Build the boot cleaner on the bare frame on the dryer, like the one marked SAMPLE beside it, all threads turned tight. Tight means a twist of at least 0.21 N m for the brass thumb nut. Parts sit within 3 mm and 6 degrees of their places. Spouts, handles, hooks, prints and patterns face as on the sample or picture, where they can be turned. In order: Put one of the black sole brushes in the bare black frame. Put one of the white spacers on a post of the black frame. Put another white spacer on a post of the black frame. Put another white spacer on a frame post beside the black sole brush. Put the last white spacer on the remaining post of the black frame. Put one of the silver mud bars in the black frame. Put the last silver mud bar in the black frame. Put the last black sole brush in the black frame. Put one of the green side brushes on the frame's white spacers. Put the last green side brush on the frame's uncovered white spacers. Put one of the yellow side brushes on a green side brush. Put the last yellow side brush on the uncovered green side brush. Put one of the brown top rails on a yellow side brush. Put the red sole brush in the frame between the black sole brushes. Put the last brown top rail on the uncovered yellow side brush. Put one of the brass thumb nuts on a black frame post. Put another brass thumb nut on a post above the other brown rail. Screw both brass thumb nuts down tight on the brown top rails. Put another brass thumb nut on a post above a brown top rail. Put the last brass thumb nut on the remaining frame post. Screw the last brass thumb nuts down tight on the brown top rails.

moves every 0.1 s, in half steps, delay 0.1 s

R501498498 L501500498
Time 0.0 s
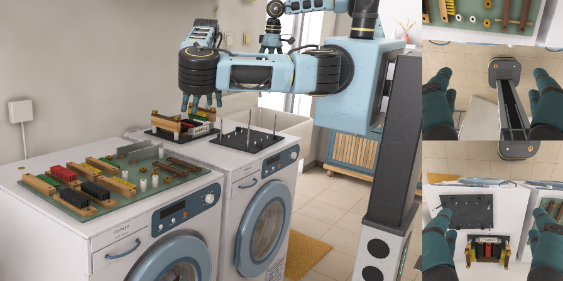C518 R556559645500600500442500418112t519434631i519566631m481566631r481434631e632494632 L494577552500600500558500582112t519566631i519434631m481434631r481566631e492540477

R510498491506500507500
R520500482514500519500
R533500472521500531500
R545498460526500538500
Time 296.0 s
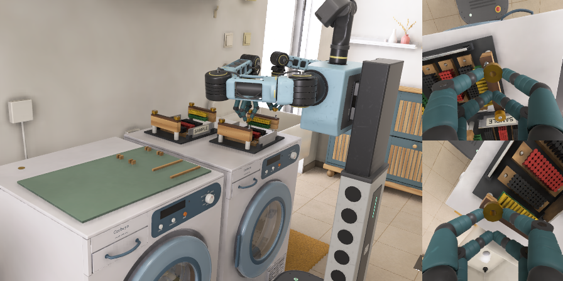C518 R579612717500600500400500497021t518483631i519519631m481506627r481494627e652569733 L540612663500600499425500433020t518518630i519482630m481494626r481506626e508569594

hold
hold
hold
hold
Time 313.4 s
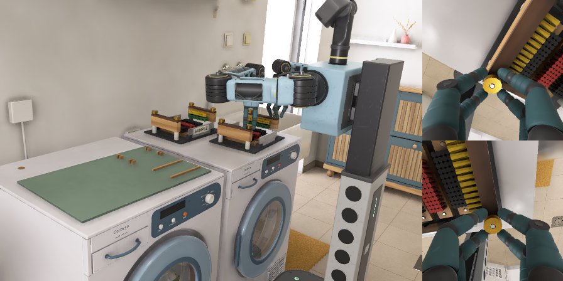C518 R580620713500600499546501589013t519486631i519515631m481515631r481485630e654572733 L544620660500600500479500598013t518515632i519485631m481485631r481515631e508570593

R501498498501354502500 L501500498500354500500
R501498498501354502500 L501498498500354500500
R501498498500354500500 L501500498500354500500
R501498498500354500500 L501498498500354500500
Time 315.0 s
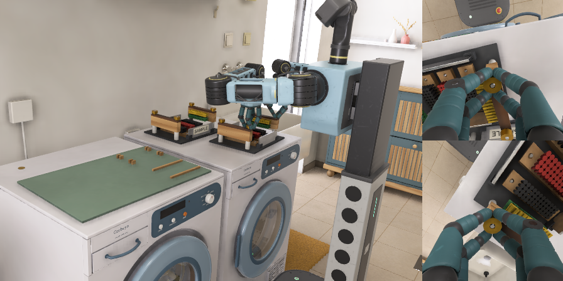C518 R580620713500600500400500497000t519493631i519508631m481507632r481492631e654572733 L544620660500600500425500434000t518507632i519493631m481493631r481507631e508573593

R501500498500508500500t500501500i500499500r500501500 L499500498500508500500
R501500498500544500500t500504498i500493497m500492496r500506497 L499498498500544500500t500492497i500509496m500509496r500492497
R501500498500588500500t500507496i500488494m500486494r500511495 L499498498500588500500r500492497
R501500498500624500500t500509496i500486493m500484493r500513494 L501498498500624500500i500510496m500509496
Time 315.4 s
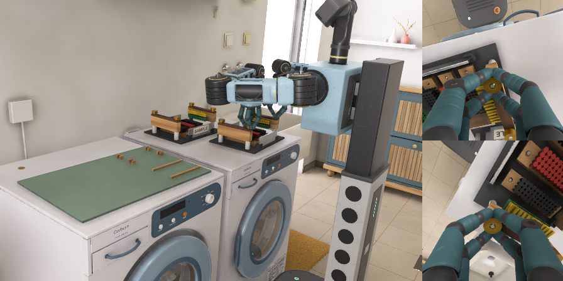C518 R580620713500600500403500524000t519496630i519504630m481505631r481494630e654572733 L544620660500600499410500457000t519503630i519495630m481496630r481505630e508572593

R501498498500640500500m500485493e500500500 L501498498500640500500t500494497i500510495m500509496r500492496
R501498498500646500500 L501498498500644500500t500493497i500511495m500510495r500491496
R501498496500646500500 L501498498500646500500i500512494m500510495r500490495
R501498496500646500500 L501498498500646500500
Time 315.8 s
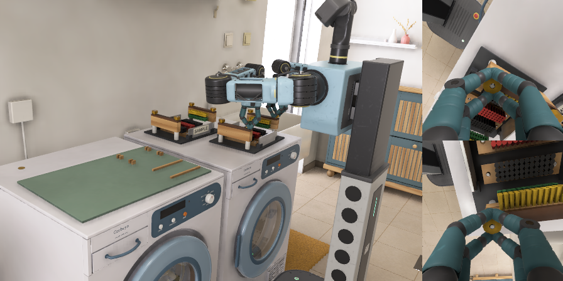C518 R580620713500600499441501581000t519497630i519503630m481503631r481496630e654572733 L544620660500600499403500524000t520501630i519495630m481497630r481504630e508572593

R501498496500646500500 L499496498500646500500m500510495r500490495
R501496496502646499500e496496501 L499496498502646499500
R501496496502646499500 L499496498502648499500
R499496496500646500500 L499498498502648499500
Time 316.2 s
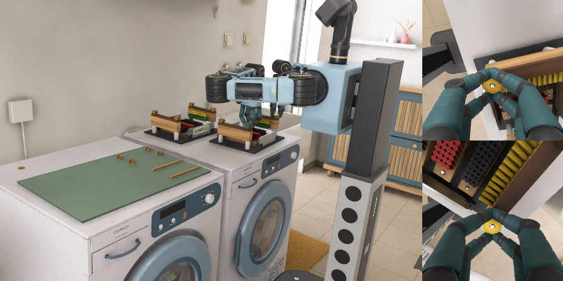C518 R580620713500600500528500596000t519497630i519503630m481503631r481496629e654572733 L544620660500600500460500592000t520501630i519495631m481497630r481504630e508571593

R499498496500648500500 L499498498500648500500
R499498496500648500500 L499496498500646500500t499495497
R499496496500648500500 L499496498500646500500
R499496498500646500500 L499496498502646499500
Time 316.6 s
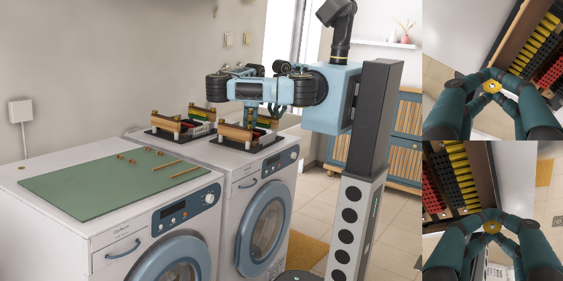C518 R580620713500600499584500554000t519497630i519503630m481503631r481496629e654572733 L544620660500600499530501595000t520501629i519494631m481497630r481504630e508570593

R499496498500646500500 L499496498502646499500
R499496498500646500500e498494501 L499496498502646499500
R499496498502646499500 L499496498500646500500
R499496498502646499500 L499496498500648500500
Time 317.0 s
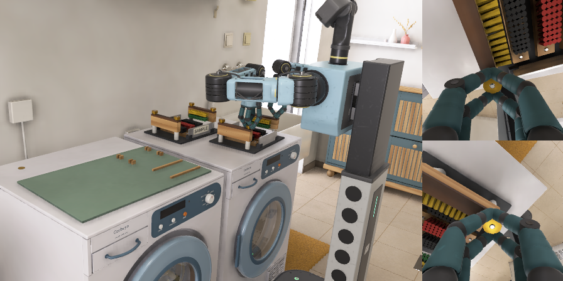C518 R580620713499600500594500467000t519497630i519503630m481503631r481496630e654572733 L544620660500600500594500535000t520501629i519495630m481498629r481504630e508570593

R499496498500648500500 L499496498500648500500
R499496498500648500500 L499496498500648500500
R499496498500648500500 L499496498500646500500
R499496498500646500500 L499496498500646500500i500512494
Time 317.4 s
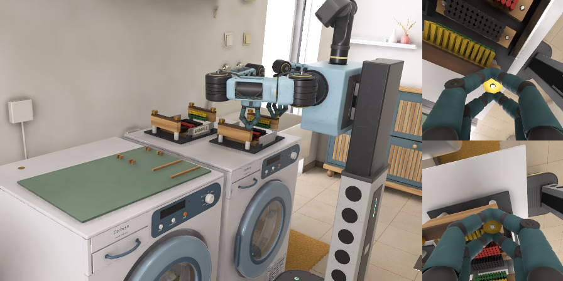C518 R580620713500600500540500408000t519497630i519503630m481503631r481496629e654573733 L544620660500600500589500455000t520501629i519495630m481498629r481505630e508569593

R499496498500646500500 L501496498500646500500
R499496498500646500500 L501496498500646500500t499494497r500489495
R499496498500648500500e496496501 L501496498500648500500
R501496498500648500500 L501496498500648500500
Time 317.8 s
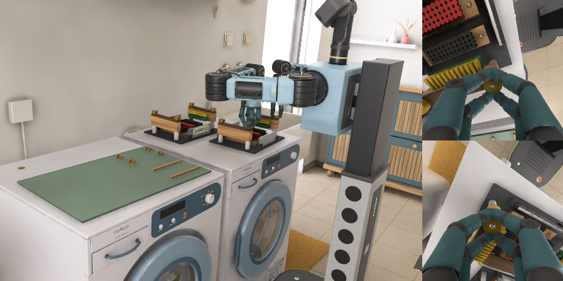C518 R580620713500600500471500404000t520497630i519503630m481503631r481496629e654573733 L544620660500600500539500408000t520501629i519495630m481498629r481505630e508569593

R501496498500640500500i500490495 L501496498500640500500
R501496498500602500500t499501498i500495497m500494496r500505497 L501496498500602500500t499499499i500507497m500503498r500494497
R501496498500550500500t499494500i500504500m500504499r500496500 L501496498500550500500t499507501i500498499m500494500r500503499
R501496498500478500500t499490501i500510501m500511500r500490501 L501496498500478500500t499513502i500491501m500488502r500509501
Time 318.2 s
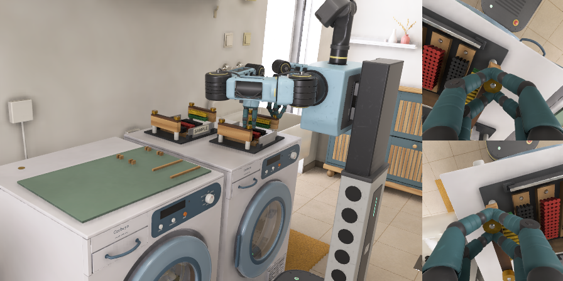C518 R580620713500600500420500440000t519495629i519504630m481504630r481495629e654573733 L544620660500600500477500403000t520503630i519495630m481497629r481505630e508569593

R501496498500418500500t499490502i500511502m500511501r500489502 L499496498500418500500t499513502i500490501m500488502r500510501e501494502
R501498498500378500500t499491502i500511502m500511501r500490502 L499498498500378500500t499511501i500490501m500489502r500509501
R501500498500360500500t500497501i500506501m500505501r500495501 L499500498500360500500t500504500i500496500m500495500r500504500
R499500498500356500500i500502500m500501500r500499500 L501500498500356500500t500500499m500499500r500501500
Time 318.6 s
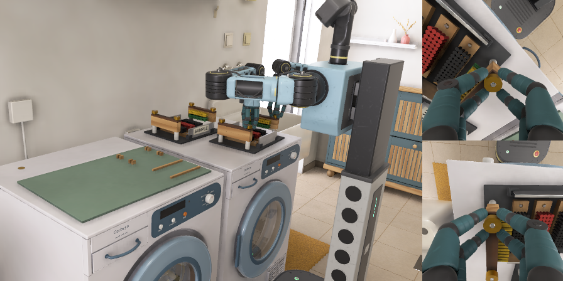C518 R580620713500600500472500404016t518484632i519516631m481516631r481485631e654573733 L544620660500600500540500408016t519516631i519485631m481485631r481515631e508568593

R499498498500354500500i500499500 L501500496502354499500t500498500i500501500
R501498498502354499500 L501500496502354499500
R501498498502354501500 L501500496502354499500
R501498496501354502500e500496500 L501498498500354500500
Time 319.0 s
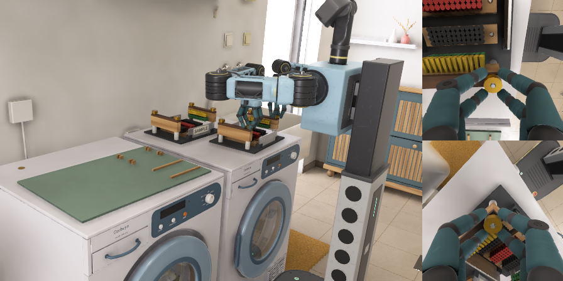C518 R580620713500600500550500413014t519485631i519515631m481515631r481485631e654573733 L544620660500600501594500465013t519515631i519485631m481485631r481515631e508569592

R501498498500354500500 L501498498500354500500
R501498498500354500500 L501498498500354500500
R501498498500352500500 L501500498500354500500
R501498498500352500500 L499500498500354500500
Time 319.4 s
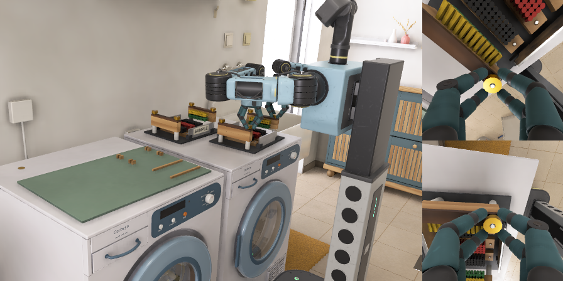C518 R580620713500600500597500477014t519485631i519515631m481515631r481485631e654573733 L544620660500600500590500544013t519514631i519485631m481485631r481515631e508570593

R499498498500354500500 L501498498500352500500
R499500498500354500500e501494502 L501498498500352500500
R499500498500354500500 L501498498500354500500
R501498498501354502500 L501500498500354500500
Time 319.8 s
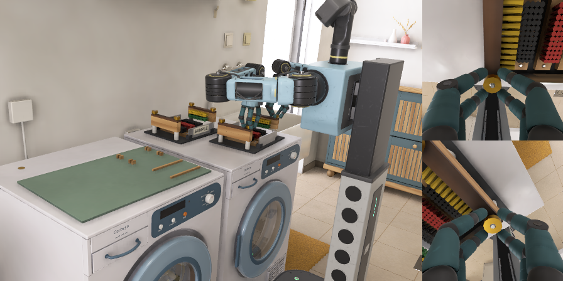C518 R580620713500600500584500555014t519485631i519515631m481515631r481485631e654572733 L544620660500600500529500596013t519514631i519485631m481485631r481515631e508570593

R501498498501354502500 L499500498500354500500
R501498498500354500500 L499500498500354500500e501498502
R501498498500354500500 L499498498500354500500
R501498498500354500500 L501498498500354500500
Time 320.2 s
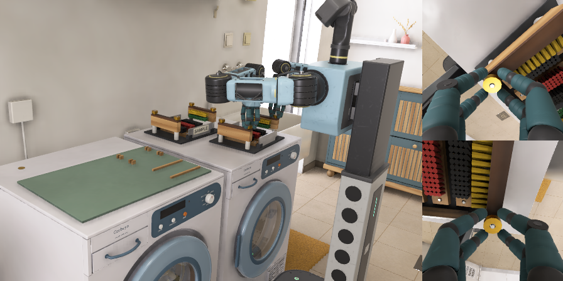C518 R580620713500600500527500596014t519485631i519515631m481515631r481485631e654572733 L544620660500600500460500591013t519514631i519485631m481485631r481515631e508571593

R501498498500352500500 L501498498500352500500
R501498498500352500500 L501500496500352500500
R499498498500354500500e496494501 L501500496500354500500
R499498496500354500500 L499500498500354500500
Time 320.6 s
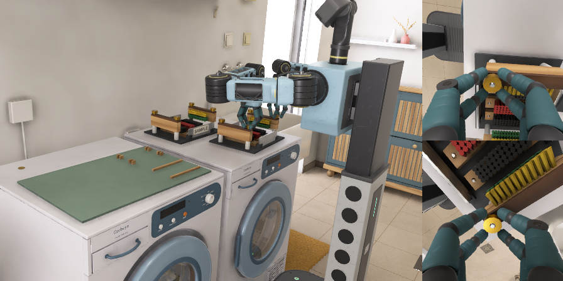C518 R580620713500600500448500586014t519485631i519515631m481515631r481485631e654572733 L544620660500600500406500533013t519514631i519485631m481485631r481515631e508571593

R499498496500354500500 L499498498500354500500
R501500498500354500500 L501498498500354500500
R501500498500360500500t500506500i500494500m500495500r500505500 L501500498500360500500t500494500i500505500m500505500r500495500
R501500498500398500500 L501500498500398500500
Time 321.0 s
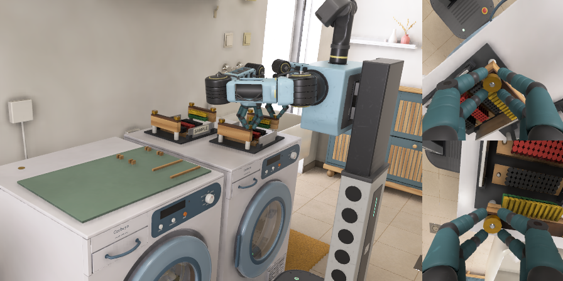C518 R580620713500600500402500522012t519486632i519514631m481514631r481486631e654571733 L544620660500600500411500455011t519513631i519486631m481486631r481514631e508572593

R501498498500442500500t500506500i500494500m500495500r500505500 L501500498500442500500t500494500i500505500m500505500r500495500
Rt500506500i500494500m500495500r500505500 Lt500494500i500505500m500505500r500495500
Rt500505500i500495500m500495500r500505500 Li500505500m500505500r500495500
R499500498500498500500m500494500r500505500 Li500505500m500505500r500495500
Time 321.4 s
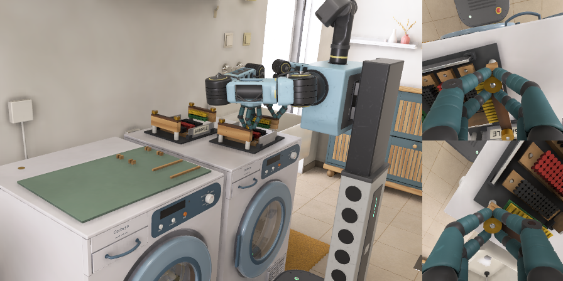C518 R580620713500600500400500497000t519493632i519507632m481509632r481491631e654572733 L544620660500600500425500434000t519507632i519492632m481492631r481508631e508573593

Rt500504498i500495498m500496498r500504498 Lt500496499i500504499m500503499r500497499
Rt500508496i500490495m500491496r500509496 Lt500492496i500509496m500508496r500492496
Rt500510495i500486493m500488494r500512494 Li500510495m500510495r500491495
R501498498500524500500t500511495i500484492m500487493r500514493 L499498498500524500500t500492496i500511495m500510495r500490496
R501498498500568500500 L499498498500566500500
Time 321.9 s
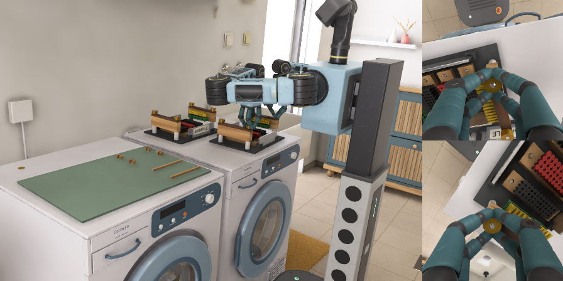C518 R580620713500600500400500497000t519496631i519505631m481505631r481493631e653572733 L544620660500600500425500434000t519506631i519493631m481494631r481506631e508573593

R501498498500610500500t499507497i500487494m500488494r500513494 L499498498500608500500
R501498498500634500500 L501498498500632500500m500508496r500492496
R501496498500642500500e498494501 L501498498500642500500t499494497i500511495m500509496r500491496
R501496498500646500500 L501498498500646500500t499493497i500512494m500510495r500490495
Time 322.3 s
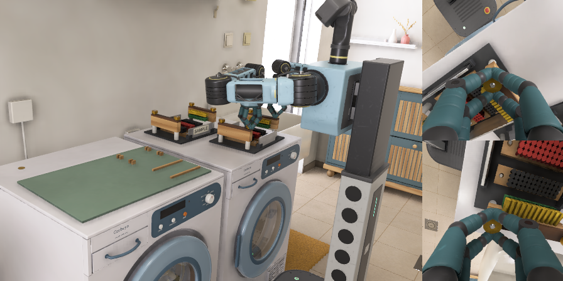C518 R580620713500600499420501559000t519497630i519503631m481504630r481496630e654572733 L544620660500600499400500494000t519503630i519495631m481497630r481504630e508572593

R501496498502646499500 L499498498500648500500m500510495
R501498498502646499500i500488494 L499498498500648500500i500512494
R501498498502646499500 L499496498500646500500
R501498498500648500500m500490496 L501496498500646500500
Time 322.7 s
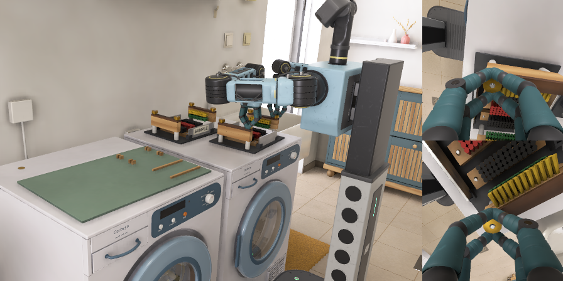C518 R580620713500600500478500597000t519497630i519503631m481504630r481496630e654572733 L544620660500600499421500561000t519502630i519495631m481497630r481504630e508572593

R501496498500648500500 L501496498500646500500
R501496498500648500500i500489494r500509495 L499498498500646500500
R501498498500646500500t499506497i500489495m500491496r500509496 L499498498502646499500
R499498496500646500500i500490495m500492496r500508496e498498501 L499496498502646499500
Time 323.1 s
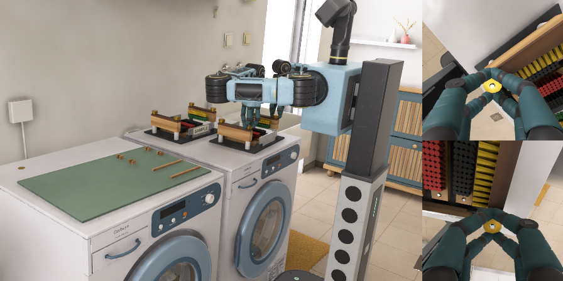C518 R580620713500600500564501577000t519497630i519503631m481504630r481496630e654572733 L544620660500600499500501600000t519501630i519495631m481497630r481504630e508571593

R499498496500646500500 L499496498500648500500
R499498496500646500500 L499496498500648500500
R499496498500646500500r500509496 L499498498500648500500i500511495m500508496r500491496
R499496498500646500500 L499496498500646500500
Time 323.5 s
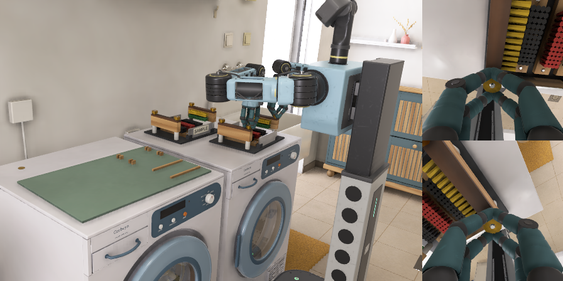C518 R580620713499600500599501517000t519497630i519503631m481504630r481496630e654572733 L544620660500600500566501576000t519501630i519495631m481497630r481504630e508570593

R499498498499648498500 L499496498502646499500
R501498498499648498500 L499496498500646500500t499496498
R501498498500648500500e498498501 L499496498500646500500i500510495r500491496
R501496498500646500500i500489495m500490495 L499496498500646500500
